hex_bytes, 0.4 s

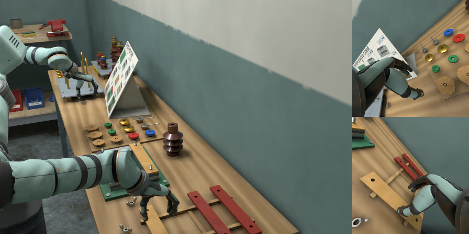R -57 623 799, 0 100 0, 92 0 39, 53, tips 12 6 104, 18 72 105, 3 72 105. L -378 541 1477, 0 100 0, -80 0 -59, 53, tips 13 -7 104, 17 -72 105, 3 -72 105. Base. Camera 1493, -1 40 92, 100 2 0

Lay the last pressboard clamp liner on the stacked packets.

7F97F78388008008005638008008008008008008008008008027FC80280080080057D800800800800800800800800800800800800
